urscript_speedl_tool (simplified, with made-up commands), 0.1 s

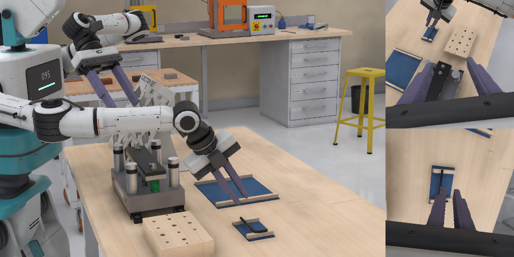R 101 540 1323, 48 85 22, 81 -53 27, 14. L -192 331 1468, 50 74 -45, -67 0 -75, 70. Base. Camera 636, -1 27 96, 100 3 0

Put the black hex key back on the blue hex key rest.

right: speedl(in_tool([0.000, 0.000, 0.000, 0.00, 0.00, 0.00]), a=5)
right: rq_move(226)
left: speedl(in_tool([0.013, -0.002, -0.024, 0.00, 0.00, 0.00]), a=5)
left: rq_move(116)
set_base([0.000, 0.000, 0.00])
